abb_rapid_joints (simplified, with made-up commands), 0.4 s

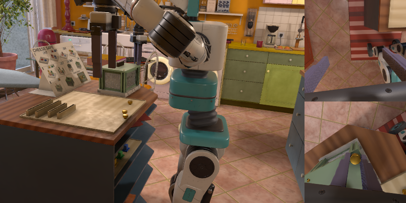R joints 93 84 -82 98 -88 101 152, 394 -496 1032, 0 0 -100, -67 74 0, 24. L joints 154 77 -119 117 -62 114 -138, 310 370 1170, 0 0 -100, 0 -100 0, 128. Torso joints 401. Base. Camera 38 1182 1356, 14 -94 -32, -98 -16 5
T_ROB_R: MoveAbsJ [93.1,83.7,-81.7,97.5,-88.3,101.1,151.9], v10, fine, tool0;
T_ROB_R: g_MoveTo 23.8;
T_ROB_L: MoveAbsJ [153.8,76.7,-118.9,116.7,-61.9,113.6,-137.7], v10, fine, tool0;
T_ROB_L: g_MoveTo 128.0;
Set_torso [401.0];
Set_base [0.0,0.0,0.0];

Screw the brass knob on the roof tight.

T_ROB_R: MoveAbsJ [92.6,83.8,-81.4,97.7,-88.4,101.0,160.5], v10, fine, tool0;
T_ROB_R: g_MoveTo 14.1;
